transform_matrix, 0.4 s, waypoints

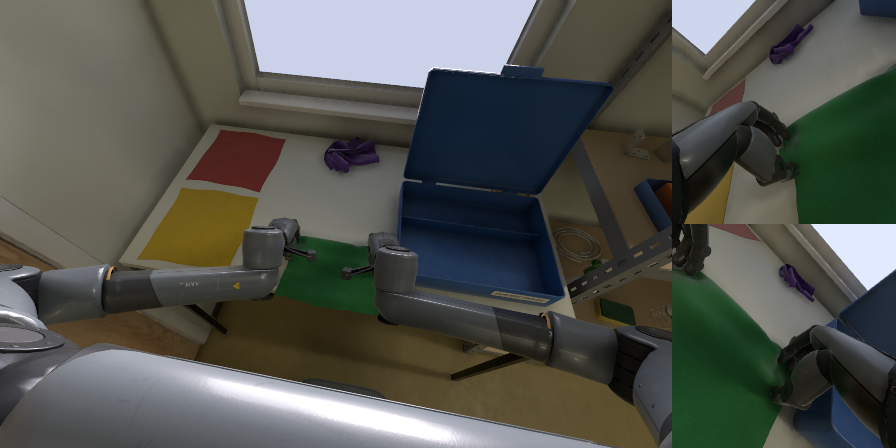R 461 -30 820, 2 -3 -100, 99 13 2, 36, tips 17 21 124, 26 73 125, 6 73 125, -15 73 121. L 463 191 818, 0 0 -100, -99 -14 0, 36, tips 17 -20 124, 26 -73 125, 6 -73 125, -15 -73 121. Base. Head 10 56. Camera 120 12 1478, 55 10 -83, 17 -99 0
right matrix: -0.132 0.991 0.021 0.461 0.991 0.133 -0.034 -0.030 -0.037 0.016 -0.999 0.820; gripper: 0.036; thumb: 0.017 0.021 0.124; index: 0.026 0.073 0.125; middle: 0.006 0.073 0.125; ring: -0.015 0.073 0.121
left matrix: 0.140 -0.990 0.003 0.463 -0.990 -0.140 0.003 0.191 -0.002 -0.003 -1.000 0.818; gripper: 0.036; thumb: 0.017 -0.020 0.124; index: 0.026 -0.073 0.125; middle: 0.006 -0.073 0.125; ring: -0.015 -0.073 0.121
base: 0.000 0.000 0.000
head: 0.173 0.978

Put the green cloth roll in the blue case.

right matrix: -0.132 0.991 0.021 0.460 0.991 0.133 -0.034 -0.031 -0.037 0.016 -0.999 0.814; middle: 0.006 0.072 0.124
left matrix: 0.141 -0.990 0.003 0.463 -0.990 -0.141 0.003 0.190 -0.002 -0.003 -1.000 0.814
